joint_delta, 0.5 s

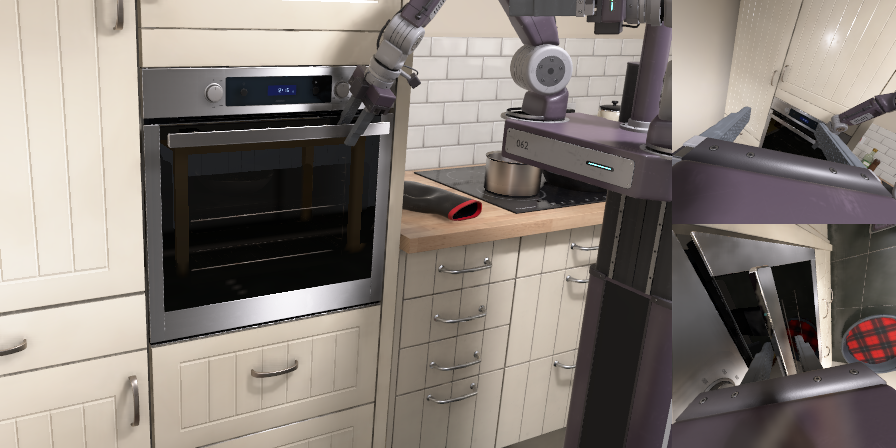R joints 21 22 124 -63 23 33, 402 -414 1191, 21 -46 -86, 0 88 -47, 39. L joints 38 3 125 84 91 57, 415 133 1491, 54 -84 -7, -83 -55 9, 110. Torso joints 889. Camera 1250 1030 1503, -48 -83 -30, -87 49 4

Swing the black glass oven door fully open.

R499499499504501496461
